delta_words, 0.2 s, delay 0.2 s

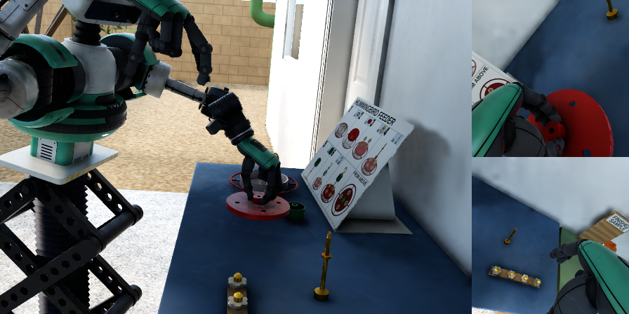R -99 80 722, 0 100 0, 96 0 -26, 96, tips 15 -12 123, 23 106 124, 6 106 125, -10 40 66, -21 39 60. L 80 389 1039, 0 100 0, -92 0 38, 19, tips 15 -28 124, 24 -61 125, 6 -63 125, -10 -40 59, -21 -41 53. Base. Camera 463, 2 27 96, 100 -7 0

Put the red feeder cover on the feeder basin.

R away 1 tipaway 0t500500500i499500500m499500500r500500500l500500500 L right 14 up 34 away 116 cw 5 close 15t502483495i498510497m500508497r500499498l500499498 B500500500
